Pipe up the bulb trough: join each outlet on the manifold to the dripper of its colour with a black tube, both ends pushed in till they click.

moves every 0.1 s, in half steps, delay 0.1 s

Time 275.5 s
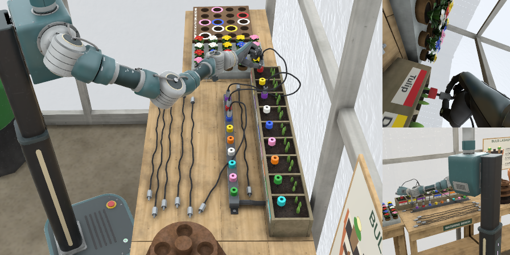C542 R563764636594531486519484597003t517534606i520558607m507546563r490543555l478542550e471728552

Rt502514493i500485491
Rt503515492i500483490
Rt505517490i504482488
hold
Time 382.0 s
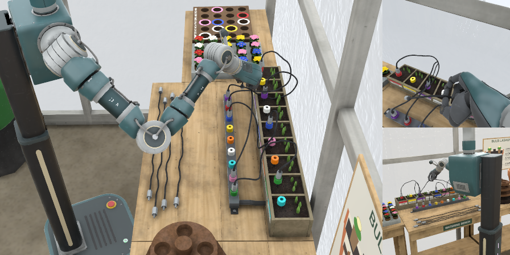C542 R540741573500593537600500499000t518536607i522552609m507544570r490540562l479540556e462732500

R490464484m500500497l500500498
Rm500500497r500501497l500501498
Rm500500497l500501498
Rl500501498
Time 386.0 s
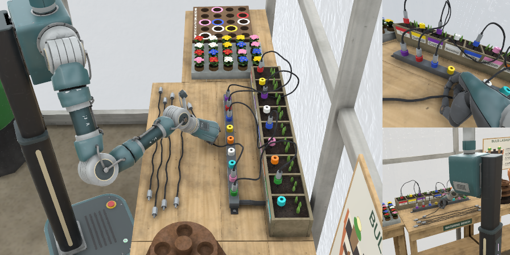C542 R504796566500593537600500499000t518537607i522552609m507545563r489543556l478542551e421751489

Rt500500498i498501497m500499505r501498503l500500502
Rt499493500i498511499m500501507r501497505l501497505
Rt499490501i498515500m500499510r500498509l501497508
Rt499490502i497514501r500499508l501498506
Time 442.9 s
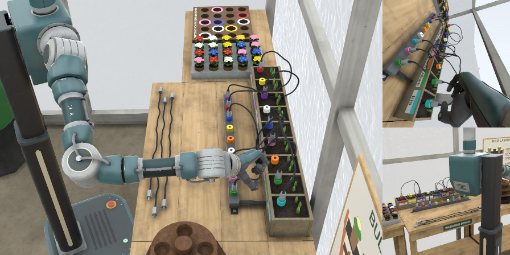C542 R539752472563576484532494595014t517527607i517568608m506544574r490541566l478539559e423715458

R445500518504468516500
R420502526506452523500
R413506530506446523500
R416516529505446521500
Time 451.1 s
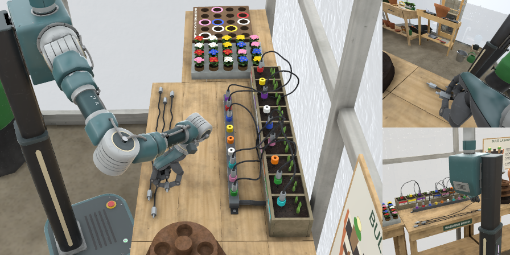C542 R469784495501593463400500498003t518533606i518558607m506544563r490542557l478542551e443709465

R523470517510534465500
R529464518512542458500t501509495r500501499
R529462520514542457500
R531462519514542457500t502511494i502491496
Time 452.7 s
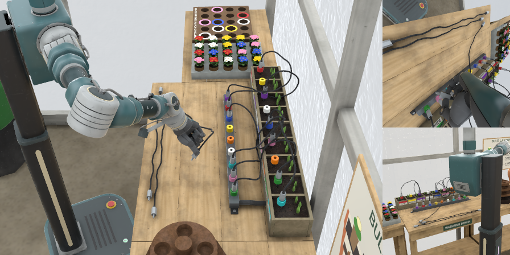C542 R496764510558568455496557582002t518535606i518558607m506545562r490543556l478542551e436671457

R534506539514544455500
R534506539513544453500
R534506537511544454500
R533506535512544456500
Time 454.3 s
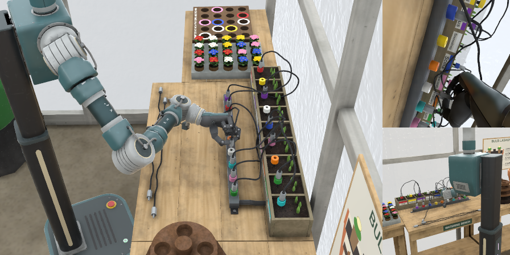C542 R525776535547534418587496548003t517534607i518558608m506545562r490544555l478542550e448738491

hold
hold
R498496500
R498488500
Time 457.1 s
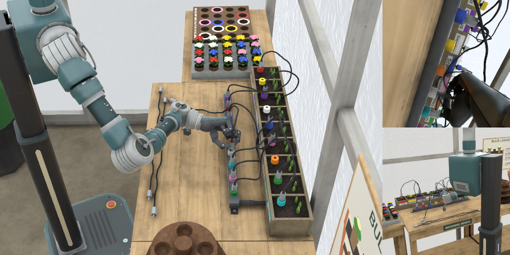C542 R526780536549530418587490549003t515534606i518558607m506545563r490543556l478542551e448741493

Rt505519489i504482489l501500500
Rt505520489i504481488
R495502497
R493494498
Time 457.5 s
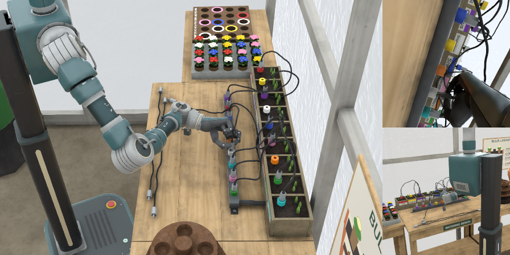C542 R526780536549530418587490549002t514535605i518558607m506545563r490543556l478542551e448741493

R496488499
R496484501
R498486500t504516491i503485491r500500499
Rt503511495i502489495m500500499l500500499
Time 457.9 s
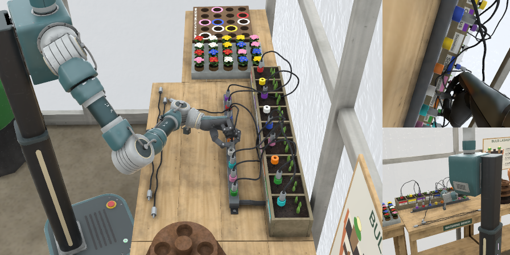C542 R525778535549530418587491549002t515535606i518558607m506545563r490543556l478542551e448740492

Rt503509496i502491496
hold
hold
hold
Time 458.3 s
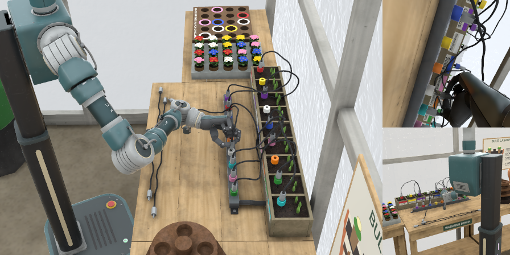C542 R526778535549530418587491549003t516534606i520558608m506545562r490543555l478542550e448740492

R496502501503500489500
R494504501506500482500
R494508501505500486500
R496508501501500494500
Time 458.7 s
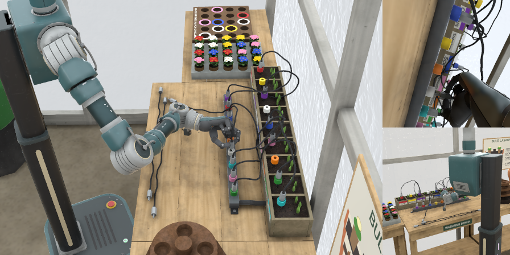C542 R525779535551528419586483548003t516534607i520558608m506545562r490543555l478542550e447741492

R498508500
R499508502
R498510500t503511494i501490494m500500501l500500501
R498512500t503513493i501488493
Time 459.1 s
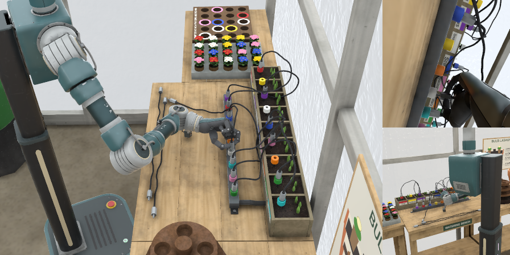C542 R525780536552527419585481548003t515534606i520558608m506545562r490543555l478542550e446742493

Rt504515492i501486492
Rt505516491i502484491
Rt506518490i503483490
Rt506519489i502481488l501500500
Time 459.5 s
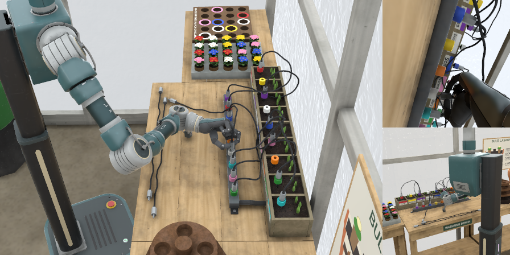C542 R526780536552527419585481548002t514535606i520558607m506545563r490543556l478542551e446742493

hold
hold
R496502499
R496494499
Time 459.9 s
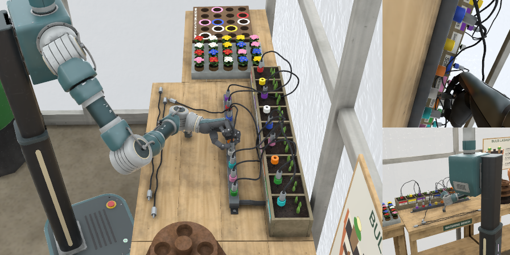C542 R525780536552527419585481548002t513535605i519558607m506545563r490543556l478542551e446742493

R496488499
R496484501
Rt505516491i503485491
Rt504511495i501489495m500500499l500500499
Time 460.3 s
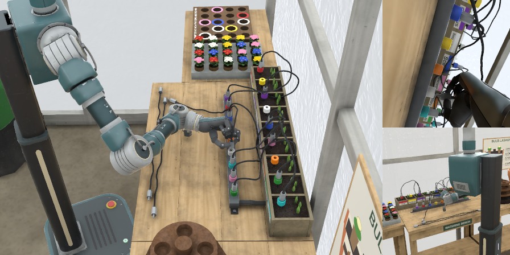C542 R525778535552527419586482548002t514535606i519557607m506545563r490543556l478542551e446741492

R498496500t504509496i502491496
hold
Rt503510495l500500501
hold
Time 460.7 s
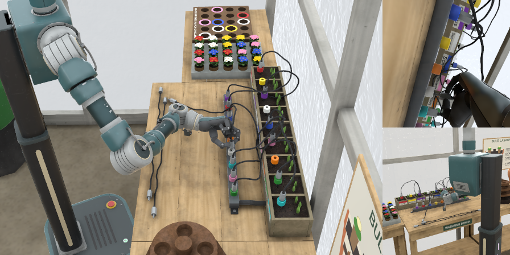C542 R525778535552527419586482548003t516534607i520558608m506545562r490543555l478542550e446741492

hold
R496504501501500496500
R496508501504500493500
R497508503
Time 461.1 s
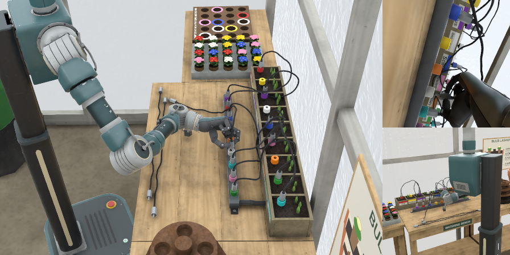C542 R525778535552527419585480548003t516534607i520558608m506545562r490543555l478542551e446741492

R499506502
R498508500
R498508500
R496510501t503511494i500489494m500500501
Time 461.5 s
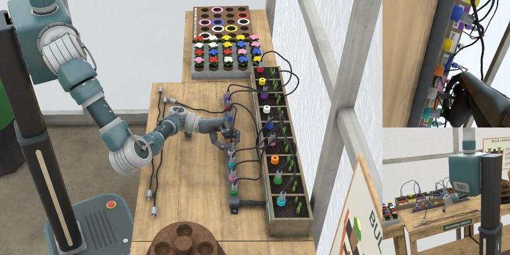C542 R525780536553527419585478548003t515534606i520558608m506545562r490543555l478542551e446742493

R496512501t504513494i501488493
R498512499t504515492i501486491
Rt505517491i501484490
Rt505518490i497484490
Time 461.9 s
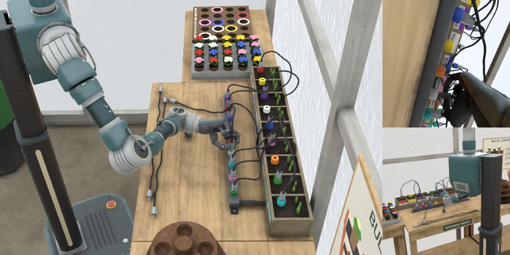C542 R525781536553527420585477548001t514535605i524557608m506545563r490543556l478542551e446743493

Rt506519489i500482488
hold
hold
R496502501499498515500t507518490e508488492
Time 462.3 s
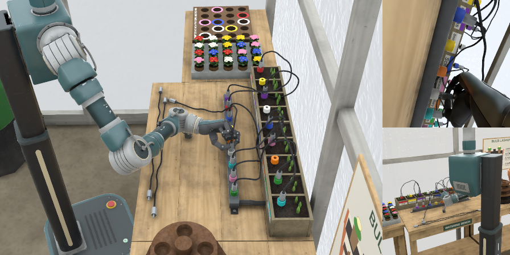C542 R525781536553528420585478548001t512536605i519557607m506545563r490543556l478542551e445743493

R496502501499498531500t507517491i503483490
R496502499501498537500
R494502499505498536500t506516491i503484490
R492502500516498531500
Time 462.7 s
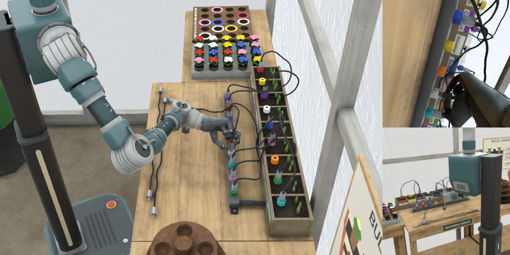C542 R525782536547538420587494549001t514535605i519558608m506545563r490543556l478542551e447740491

R492502500527498524500t505516492
R492502500532500521500t505515492i503483490
R491502504534500521500
R489502507536498520500
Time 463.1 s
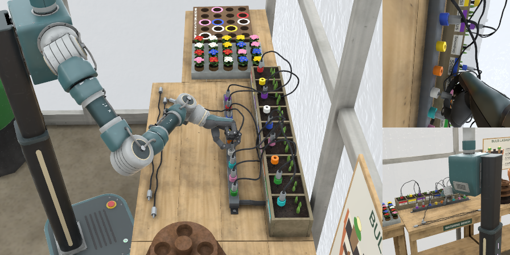C542 R525782535540556428587500549002t514535606i518559609m506545563r490543555l478542551e447736487

R489504507534498521500
R489506507524498515500
R487510507
R487516507e501496496
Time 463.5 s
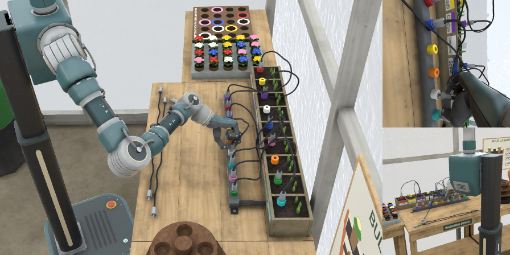C542 R525783536532575443587499548002t514535606i518559609m506545563r490543555l478542551e447732482

R487518507e500498498
R487516505501500504500
R487516505
hold
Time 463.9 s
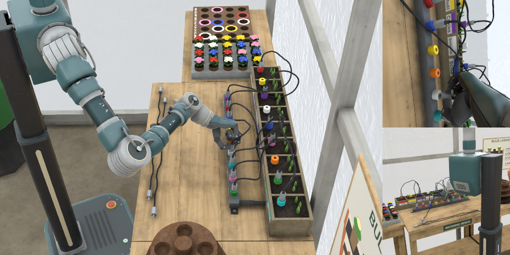C542 R525784536532576443588499548002t514535606i518559610m506545563r490543555l478542551e447731482

hold
hold
R487514505502498501500
R487518505502498500500
R485522506502498500500
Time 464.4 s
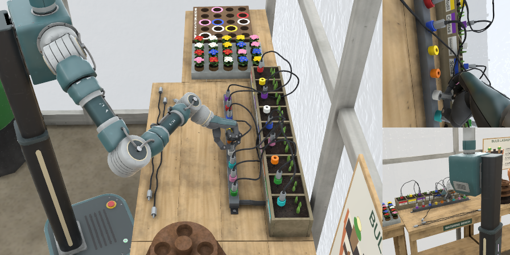C542 R525784536532576444587499549002t514535606i518559610m506545563r490543555l478542551e447731482

R485524506502500500500
R485526506502500500500
R486526503501500498500
R484526504501498498500
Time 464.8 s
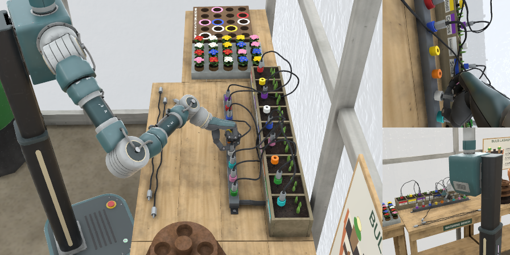C542 R524785537534576445587495548003t514535606i518559610m506545563r490543555l478542551e446732481

R484530504502498500500
hold
hold
R486524503501500504500
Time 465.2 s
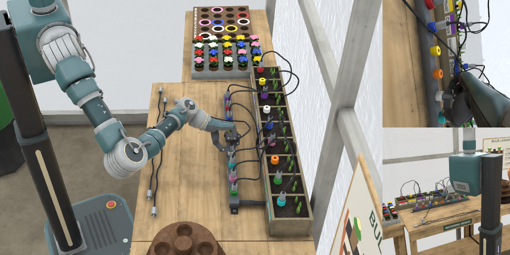C542 R524786537537575446587492549003t514535606i518560610m506546563r490544555l478542551e444733481

hold
R486528503
R486530503
hold
R486530503
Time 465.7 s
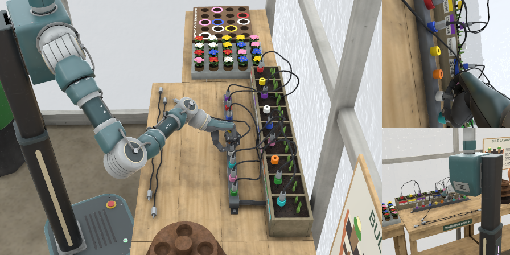C542 R524786537537576446587492548003t513535606i518560610m506546562r490544555l478542551e444733481

hold
hold
R492514502
R496502501
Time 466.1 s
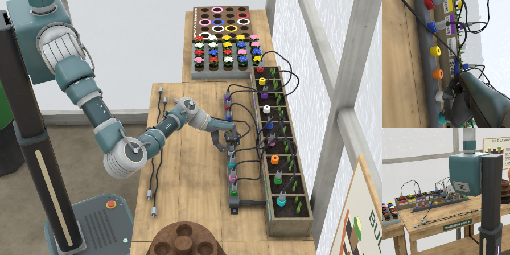C542 R524786537537576446587492548003t513535606i518560610m506546562r490544555l478542551e444733481

R496496501
R496494501
R496494501
Rt505514492i503484489
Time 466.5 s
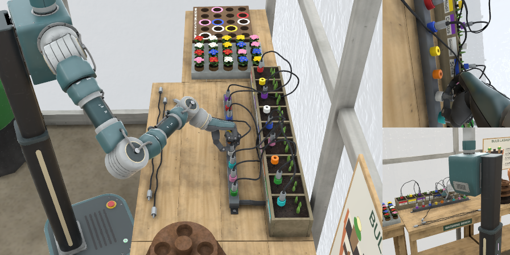C542 R524786537536576446587494549003t514535606i519559610m506546563r490544555l478542551e445733481

R494494501t505516492i503483489
Rt505516491i504482488
Ri504482488
R496494501
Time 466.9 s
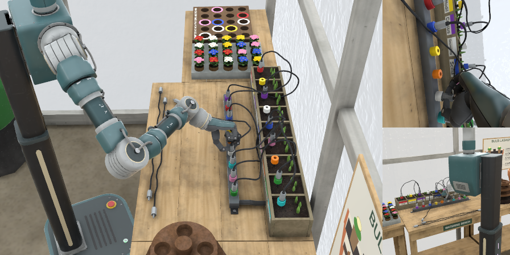C542 R524786537536576446587494549003t515535607i518559610m506545563r490544555l478542551e445732481

hold
hold
Rt504514491i503484489m500499501r500499501
Rt503505497i501493494m500499505r500499502l501498503
Rt502496500i499504497m500498508r500496506l501498506
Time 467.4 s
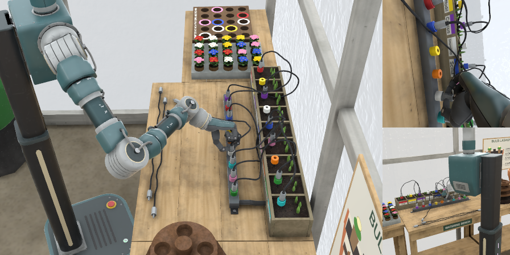C542 R524786537536576446587494549002t515535607i519559610m506545563r490543555l478542551e445732481

Rt502491500i499508498m500500506r500498510l501498507
Rt501490501i499509499m500500504r500499509
Rt500494500i499506500m500500505r500500507l501499504
Ri500502500r500500505l500500502
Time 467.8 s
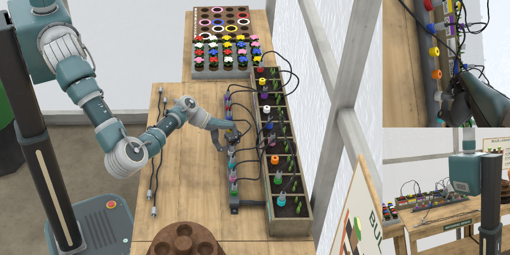C542 R524785537536576446587493549012t517528607i518566608m506544570r490540564l479540558e445732481

Ri500499500l500500501
R499494502r499501503
R494486508
R491480513
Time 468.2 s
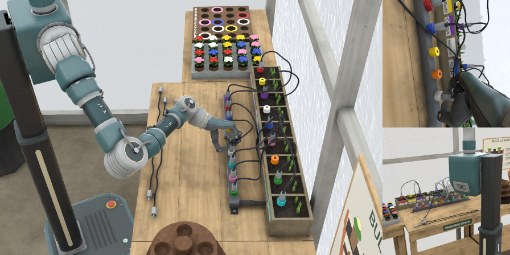C542 R524785537536576446587493549015t517526607i517568608m506543574r490539567l479539560e445732481

R489478515
R481472523r500500498
R470460538
R461450553
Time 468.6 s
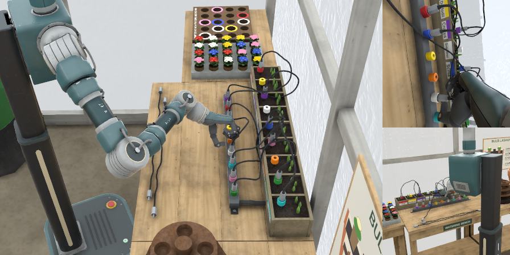C542 R522780540536576446587493549015t517526606i517568608m506544574r490540568l478539560e445732481

R459446559
R468458547
R483478523
hold
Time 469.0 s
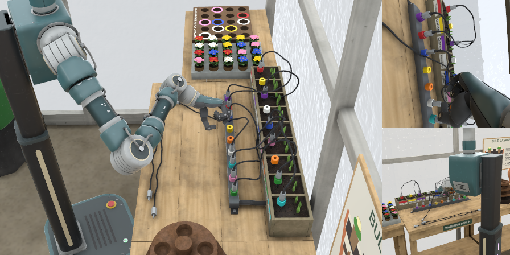C542 R515771551536576446587493549015t517526606i517567608m506544574r490540567l478539560e448736487

hold
hold
hold
R488484511512496516500e509482487
